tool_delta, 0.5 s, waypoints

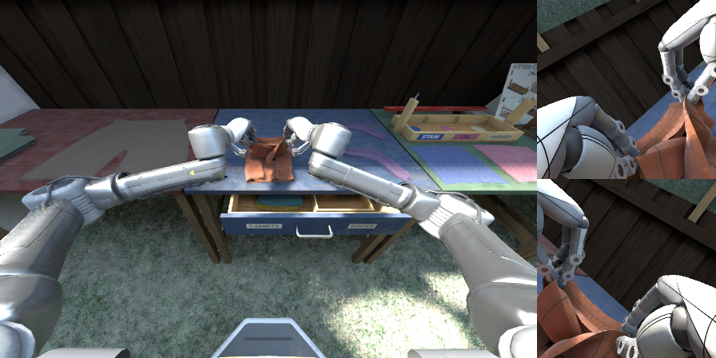R 74 375 569, -19 86 47, -31 -51 80, 0, tips 19 51 130, 21 64 135, 7 59 134, -11 57 131. L -66 376 564, 19 86 47, -32 51 -80, 0, tips 19 -52 131, 27 -61 136, 7 -58 135, -11 -53 131. Base. Head 0 45. Camera 1303, 0 71 70, 100 0 0

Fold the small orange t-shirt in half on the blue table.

R509451532490500500500t503527484i501476489m499491495r500500500 L513549532510500500500t503470482i493524488m499510494r500500500 B500500500 E499500
